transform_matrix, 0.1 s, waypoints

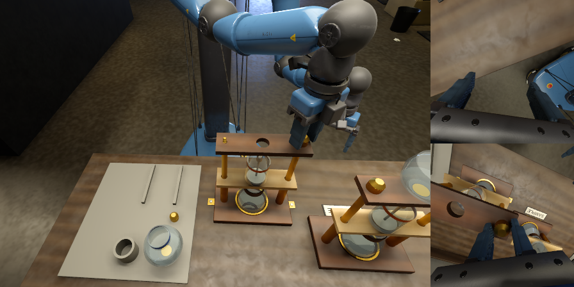R 677 77 294, 0 0 -100, -34 94 0, 33. L 521 300 79, 9 0 -100, -71 -70 -6, 94. Base. Camera 983 -155 648, -67 9 -74, 15 99 -2
right matrix: -0.939 -0.344 0.001 0.677 -0.344 0.939 0.000 0.077 -0.001 0.000 -1.000 0.294; gripper: 0.033
left matrix: 0.698 -0.710 0.091 0.521 -0.713 -0.701 -0.002 0.300 0.065 -0.063 -0.996 0.079; gripper: 0.094
base: 0.000 0.000 0.000

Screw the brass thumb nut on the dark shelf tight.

right matrix: -0.674 -0.738 0.001 0.677 -0.738 0.674 0.001 0.077 -0.001 0.000 -1.000 0.294
left matrix: 0.698 -0.710 0.091 0.521 -0.713 -0.701 -0.002 0.300 0.065 -0.064 -0.996 0.079
